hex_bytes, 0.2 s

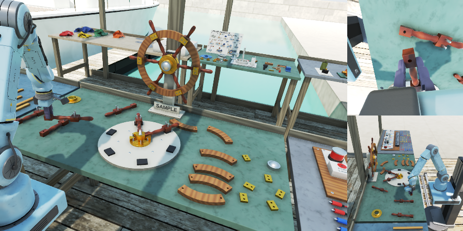R -519 541 913, -1 100 -2, -6 2 100, 21. Base. Camera 651, 4 48 88, 100 -8 0

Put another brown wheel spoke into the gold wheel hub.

5A97BD7FE820815C38FFF800800800
